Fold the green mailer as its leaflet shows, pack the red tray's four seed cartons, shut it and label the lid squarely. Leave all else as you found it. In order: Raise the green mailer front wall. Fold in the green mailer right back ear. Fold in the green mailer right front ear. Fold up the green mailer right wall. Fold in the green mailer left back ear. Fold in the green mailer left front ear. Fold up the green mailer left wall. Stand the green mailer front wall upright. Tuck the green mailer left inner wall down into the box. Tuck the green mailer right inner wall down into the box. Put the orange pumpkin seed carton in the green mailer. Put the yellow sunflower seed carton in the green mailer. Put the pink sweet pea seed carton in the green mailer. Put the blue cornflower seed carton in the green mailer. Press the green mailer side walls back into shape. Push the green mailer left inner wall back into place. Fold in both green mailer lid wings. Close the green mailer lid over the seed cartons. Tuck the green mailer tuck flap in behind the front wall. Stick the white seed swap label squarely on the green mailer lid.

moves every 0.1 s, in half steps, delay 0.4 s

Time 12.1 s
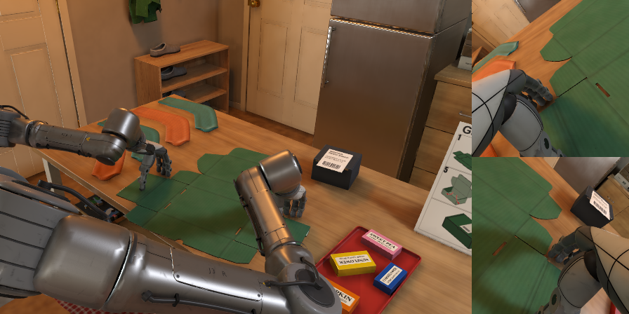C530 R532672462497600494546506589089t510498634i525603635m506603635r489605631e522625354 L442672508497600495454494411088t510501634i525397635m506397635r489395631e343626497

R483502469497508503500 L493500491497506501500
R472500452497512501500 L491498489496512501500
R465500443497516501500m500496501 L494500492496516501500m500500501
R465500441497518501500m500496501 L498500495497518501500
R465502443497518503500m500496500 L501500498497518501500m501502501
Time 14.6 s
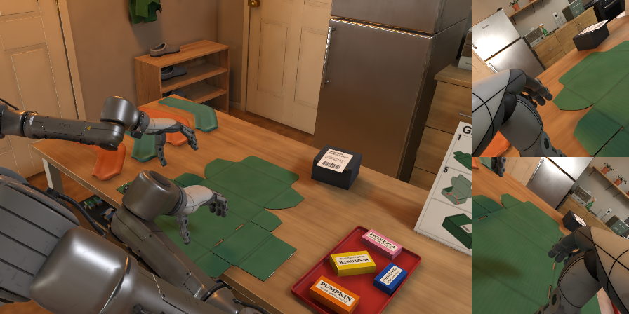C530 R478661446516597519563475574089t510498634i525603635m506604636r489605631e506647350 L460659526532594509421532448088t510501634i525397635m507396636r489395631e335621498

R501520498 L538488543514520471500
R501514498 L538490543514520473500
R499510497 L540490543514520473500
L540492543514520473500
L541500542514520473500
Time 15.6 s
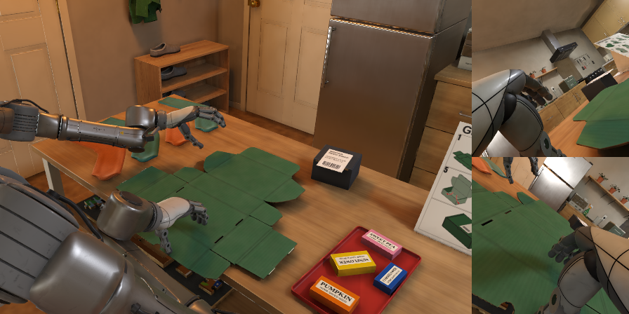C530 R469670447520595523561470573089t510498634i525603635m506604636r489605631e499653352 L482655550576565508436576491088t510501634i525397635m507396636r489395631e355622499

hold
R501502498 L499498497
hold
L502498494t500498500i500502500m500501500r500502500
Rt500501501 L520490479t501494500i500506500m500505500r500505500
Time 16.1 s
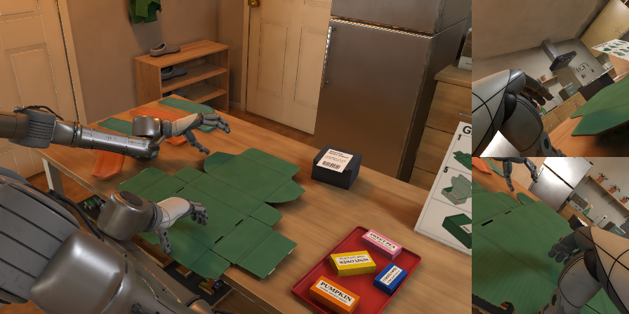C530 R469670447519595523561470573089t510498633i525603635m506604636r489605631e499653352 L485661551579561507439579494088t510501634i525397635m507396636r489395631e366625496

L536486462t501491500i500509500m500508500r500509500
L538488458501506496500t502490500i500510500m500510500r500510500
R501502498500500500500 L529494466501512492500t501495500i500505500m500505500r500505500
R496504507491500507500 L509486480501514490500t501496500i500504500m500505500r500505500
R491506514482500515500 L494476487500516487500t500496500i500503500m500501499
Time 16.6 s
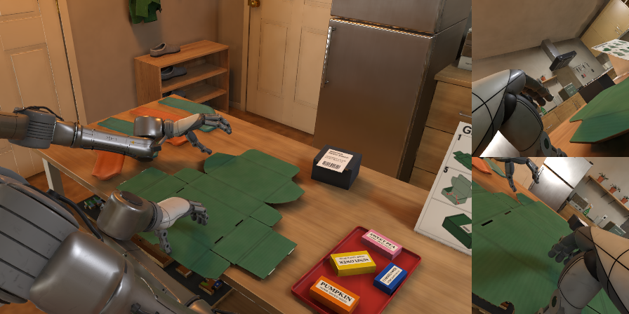C530 R469670447519595523561470573089t510498633i525603635m506604636r489605631e499653352 L488660548579561507439579494081t511497634i525401635m507399636r489399631e366625495

R485506518479500518500 L482460490500516487500t501487500i500508500m500504500
R483506518479500518500 L480448485499516489500t501478498i499512499m500506499
R485506518479500518500e492494542 L474436476498518487500t500503500i500498500m500501500
R488506515480500516500t500502500 L468428470497522484500
R492502510488500511500 L462426464497524484500
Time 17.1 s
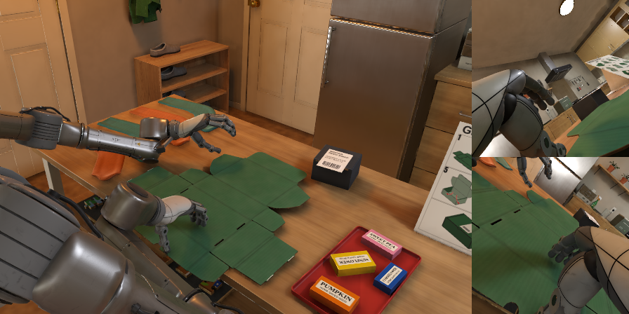C530 R467671449512598515563481575089t510498634i525603635m506604636r489605631e498653355 L492656542584554499446584501063t512488634i525410635m506408635r489409631e371625495

L457428458496526486500t499505500
Rt500499500m502499501 L456434451497526490500
Rm503499501 L455440446498528495500
L453448441499530497500
Rm503499501 L449454438501532498500
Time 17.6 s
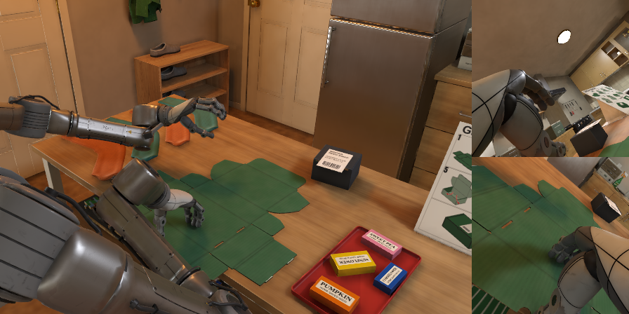C530 R464672452499600499564501577088t510499634i525603635m505604635r489605631e495653365 L485640536588545484456589508062t512488634i525410635m507410635r489409631e363619499

L446464435500532500500
L445474432500530500500e469468510
Rm502499501 L444482430498528499500
R498506495 L443490427498524499500
R493508489501498498500 L441502427500518500500
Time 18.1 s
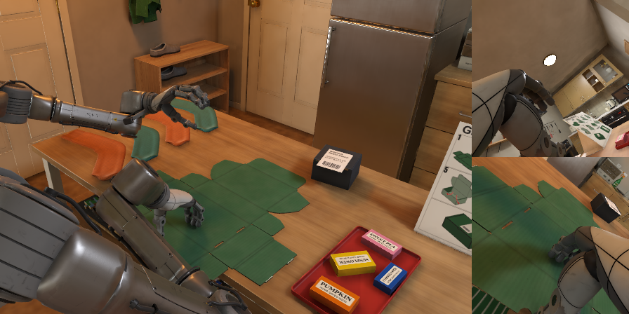C530 R464672452500600500564501576089t510498634i525603635m506604635r489605631e495653365 L471624519582541461464591518063t512489634i525409635m507409635r489409631e351611504

R488510485506498496500 L443512427500510500500
R485512482508500494500 L443522427
R486510480506500496500m501495501 L444530430
R490510486503500497500m500494501 L447538433
Rm500493501 L453546439
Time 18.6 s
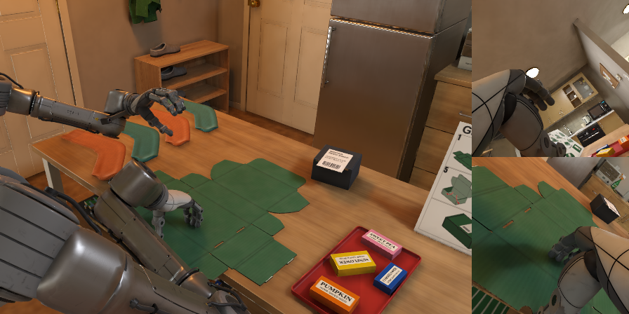C530 R464672452501600501564498577090t510498634i525603635m507607635r489605631e495653364 L456622501573541446468591525063t512489634i525409635m507409635r489409631e338606505

Rm499492501 L461548448
Rm499491501 L469542460
Rm499490501 L483526477
L498504493
Rm499489501 L523474520
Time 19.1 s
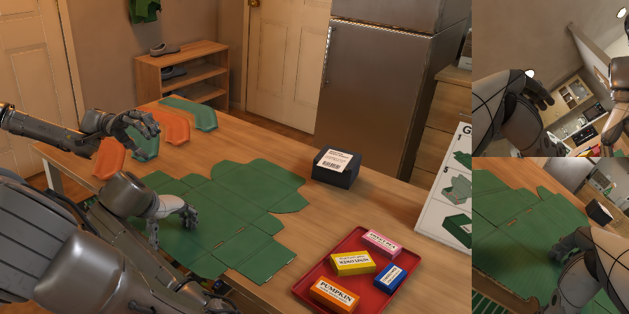C530 R461673450506600506564492576091t510498634i525603635m508608635r489605631e494655361 L442632484573540445468592525063t512489634i525409635m507409635r489409631e321610500

Rm499489501 L541448546e546472526
Rm499488500 L553440561
L556446564
R500506494m499489500 L559456569
Rm499490501 L562468572
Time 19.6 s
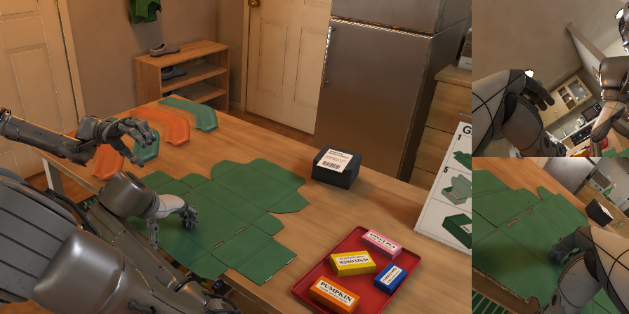C530 R461673450506600506564492576090t510498634i525603635m507606635r489605631e494654361 L442633483573540444469592525063t512489634i525409635m507409635r489409631e319612498

L564482573500492500500
Rm499491501 L564492573500484500500
Rm499492501 L563504570502474501500
L561516568502468501500
L557528566500466500500
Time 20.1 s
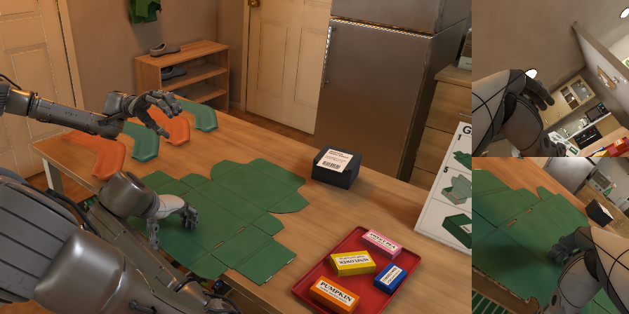C530 R461673450506600506564492577089t510498634i525603635m507603635r489605631e494655361 L457622502573540444468592525063t512489634i525409635m507409635r489409631e336606504

R500502494 L554536565500468500500
R502486494m499492501 L537540564502470501500
R501466496499500504500m499494501 L514538564502474501500
R499450497m500502500e507484522 L479532567502480501500
R497450497m501507499e508484526 L457520563500488500500
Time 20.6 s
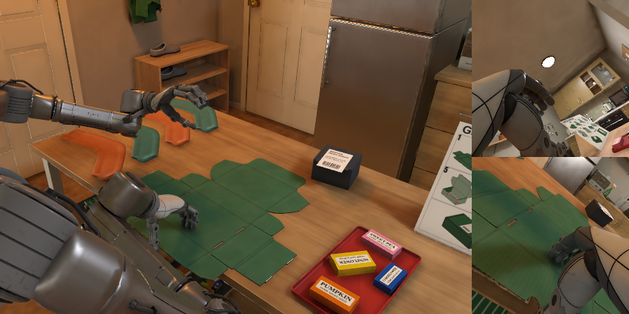C530 R461673450506600506564492577089t510498634i525603635m507603635r489605631e494655361 L474626522583540462464592516063t512489634i525409635m507409635r489409631e351611504

R499468497m501507499 L464510538500494500500
hold
Rm500502500
hold
hold
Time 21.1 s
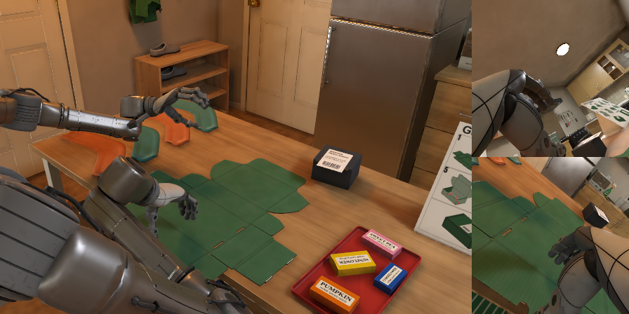C530 R461664449504600506564493577087t510498634i525603635m506600636r489605631e495652365 L472633540589540476461592510063t512489634i525409635m507409635r489409631e357615502

L499498497
R508498494506502496500 L509508503501494504500t499503500i500497500m500497500r500497500
R521496488515506486500 L532528511502486513500t499507500i500493500m500493500r500493500
R529500484522508480500 L550544515504480520500t499507500i500493500m500492500r500492500
R533504484524508479500 L555548517504478525500t499505500i500495500m500495500
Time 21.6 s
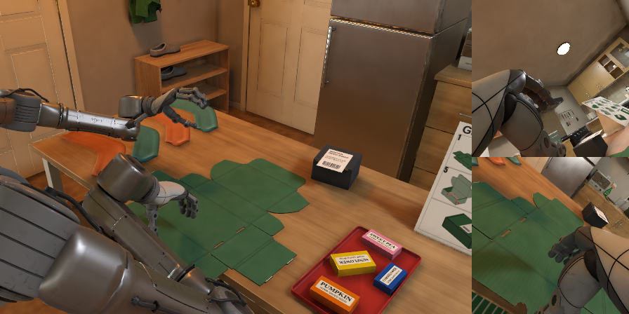C530 R461663449504600505564493577089t510498634i525603635m506603636r489605631e495652366 L471634541589540477461592510063t512489634i525409635m507409635r489409631e356616502

R526514486519506481500 L555548519504478525500e545498492
R513528492 L552546520504478525500
R504532495503502497500 L549548517503478522500
R501526498e502500488 L542550512502482518500
R499518497e504498493 L531550502502488511500
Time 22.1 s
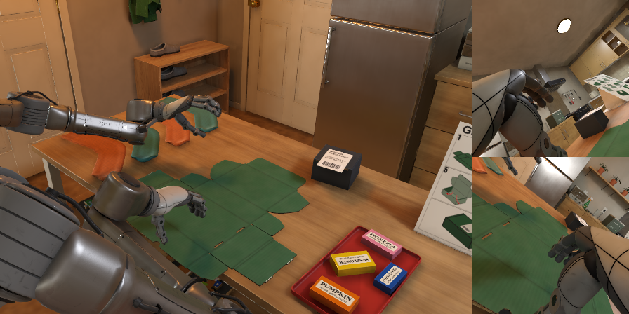C530 R468664447519596520566473570089t510498634i525603635m506603636r489605631e498652360 L481644545584553489447585505078t511496634i525402635m507402635r489401631e362617501

R499516497 L519548494
R499516497 L507538492
L502516494502498501500
hold
hold
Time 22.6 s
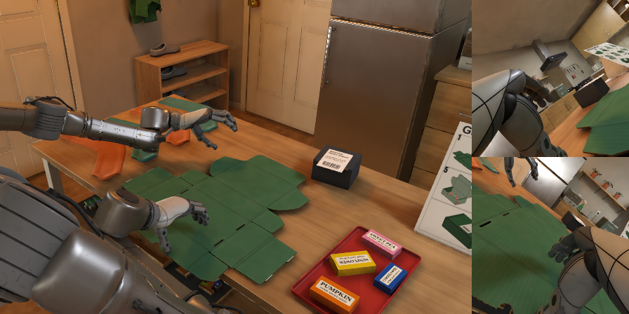C530 R469670447521595522566469569088t510499634i525603635m506603636r489605631e498653355 L492658549576565501435576498079t511497634i525401635m507402635r489401631e374619497

hold
Rt500498500
hold
L498496493
hold
hold
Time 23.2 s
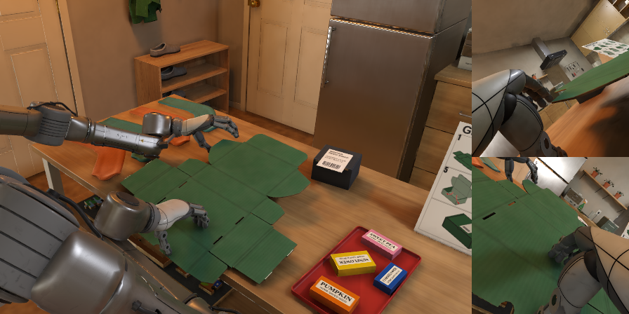C530 R469671447521595522566470569088t510499634i525603635m506604635r489605631e498654354 L493662549575566502434575498079t511497634i525401635m507402635r489401631e377621495

Rt500498499
hold
L500494494t500498500i500501500m500502500r500501500
L511482481501500498500t501495500i500505500m500505500r500505500
L524470466500500494500
L530468457499502491500t501495500i500505500m500505500r500505500
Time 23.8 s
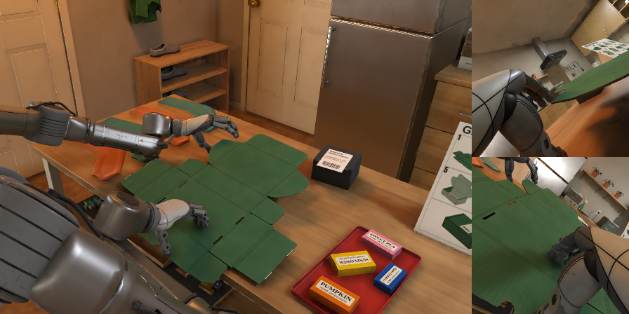C530 R469671447521595522566470569089t510499634i525603635m506604635r489605631e498654354 L493662548575566503434575498079t511497634i525401635m507402635r489401631e376622495

Rt500499500 L529474459499506489500i500501500m500501500r500504500
R496502505494500506500 L514484473501514485500t501486500i500508500m500504500
R491504514485500514500t500499501 L498490487500520481500t500499500i500502500m500502500
R489504519479500518500 L484476490500520483500t500493500i500504500m500503500r500504500
R487504521478500520500 L478454484498520487500t499505500i500498500m500500501r500501500
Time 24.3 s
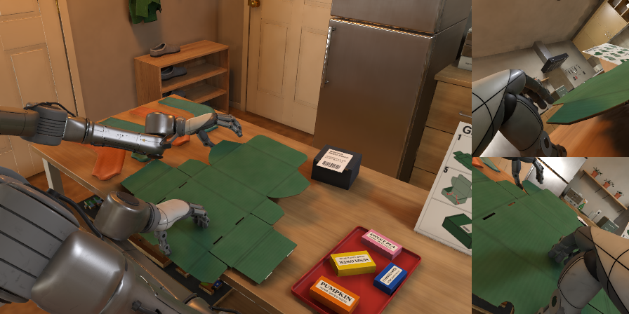C530 R469671447521595522566470569089t510498633i525603635m506604635r489605631e498654354 L497657543578563502437578498069t512492634i525406635m506407635r489406631e375622495

R485504520478500522500i500499500r500499500e489496538 L468436476496520486500t499504500m500499500
R483506518480500521500t500507501i500496500m501497500r500495500e491494537 L464428469497522484500t499505500m500499500r500498500
R488508511487498514500t500509501i500496501r500499500e494496523 L459428465496524486500t500502500
Rt500509501i500496501m502496501r500501500 L457430460496526488500
Rt500498499i501503500m502500501 L453432452496528492500t500497500
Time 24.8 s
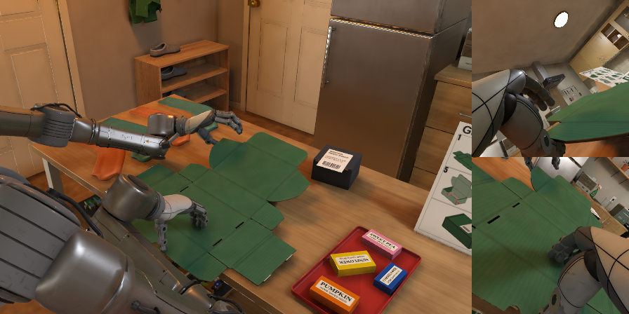C530 R467672450509599509568487572093t510495634i525603635m505604635r489605631e495654361 L497651538585552490449586507059t513486634i525411635m506410635r489410631e379621494

L452438448498528495500t501496500
Ri502504500 L449448444499528497500t501495500
Ri502503500m502500502 L446456441498530499500t501494500e464464517
Rt500499500 L443466438498530499500t501493500
Rm503500502 L441472437498530499500t501493500
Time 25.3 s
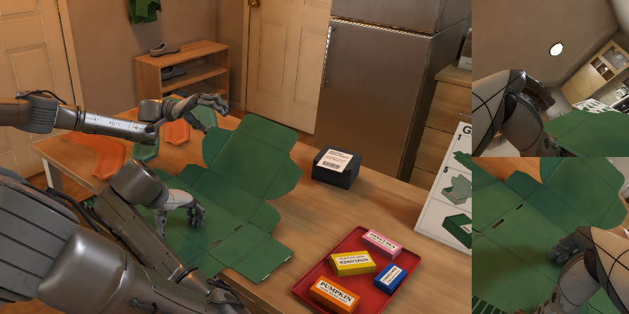C530 R465672452501600500569499572082t511504635i523601636m506603635r489604631e494653366 L486632528586542470461591514068t511494634i525410635m506409635r489409631e367615501

Ri499499500 L440484435499528502500t501493500
L441492433499524502500
R492508493500498500500m503501501 L439502430498516499500t501495500
R487510487503498497500i500499500 L439510430498510499500
R484512484506498496500m503501501 L441520433
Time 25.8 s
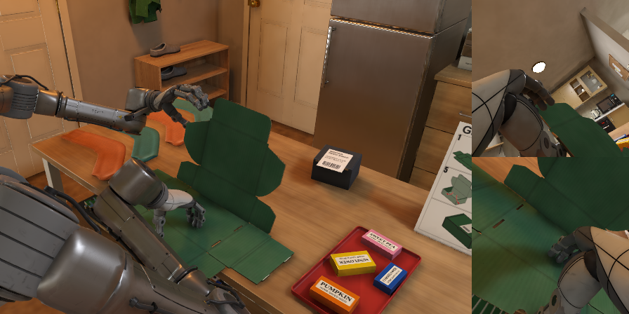C530 R465672452501600500569499572090t510498634i526605636m506603635r489604631e494653365 L471622512576541449466591523065t512491634i525410635m506409635r489409631e354607505

R483514481506500496500 L443530434e442508491
R488512485503500497500m501498501 L446540437t500499500e444516485
Rm500496501 L453546441t500502500e453520484
Rm500493501 L459548452
Rt500497500m499492501 L467544461t499504500
